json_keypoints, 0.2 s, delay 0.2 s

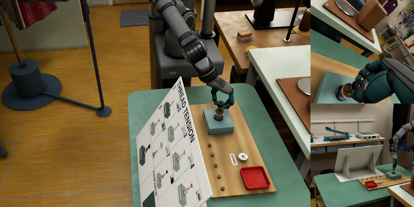R 511 69 118, 0 -1 -100, 52 85 -1, 17, tips 13 23 104, 20 53 104, 4 53 105. Base. Camera 1277 -230 840, -74 7 -67, 11 99 -2
{"arm": {"points": [511.1, 70.2, 238.1, 501.7, 53.5, 118.2, 521.0, 85.1, 118.0], "thumb": [12.6, 23.2, 104.2], "index": [20.5, 52.9, 104.4], "middle": [4.4, 53.1, 104.8]}, "base": [0.0, 0.0, 0.000]}

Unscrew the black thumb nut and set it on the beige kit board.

{"arm": {"points": [512.0, 67.6, 239.6, 506.6, 58.8, 119.5, 517.3, 78.8, 119.7], "thumb": [13.9, 34.2, 101.2], "index": [19.3, 48.1, 103.5], "middle": [4.7, 48.1, 102.9]}, "base": [-0.1, 0.0, 0.000]}
